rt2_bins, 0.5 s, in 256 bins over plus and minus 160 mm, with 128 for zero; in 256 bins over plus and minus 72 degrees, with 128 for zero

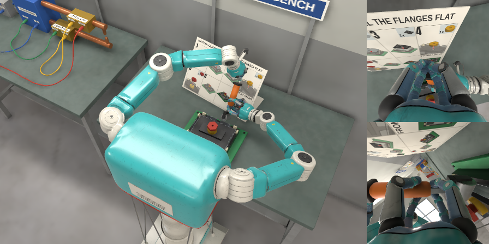R 523 -34 145, 23 94 -24, -97 20 -14, 28, tips 0 -26 122, 14 0 122, 0 16 122, -28 0 122. L 614 -30 266, 41 -15 -90, 46 -82 35, 0, tips 0 4 123, 6 0 124, 0 -5 124, -6 0 123. Base. Camera -478 -401 1522, 48 31 -82, 50 -87 -4

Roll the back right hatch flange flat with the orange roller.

0 128 128 126 127 128 128 228 129 128 129 128 127 128 128 129 129 128 128 129 126 128 127 128 128 128 255 128 128 128 128 128 128 128 128 128 128 128 128 128 128 128
